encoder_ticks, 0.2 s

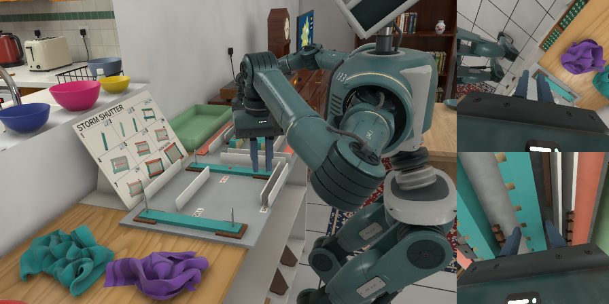R joints 94 49 -121 53 -70 71 87, 550 -475 47, 0 0 -100, 100 4 0, 50. L joints 111 90 -80 137 -66 110 -14, 256 330 254, 0 0 -100, 91 41 0, 18. Torso joints 306. Base. Camera 44 1078 616, 33 -86 -39, -94 -34 -5
3123,2608,675,2648,1247,2852,3038,50,3305,3067,1136,3609,1293,3299,1892,18,306,0,0,2048

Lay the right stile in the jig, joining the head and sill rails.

3111,2606,677,2643,1248,2841,3036,50,3305,3067,1136,3609,1293,3299,1893,18,306,0,0,2048
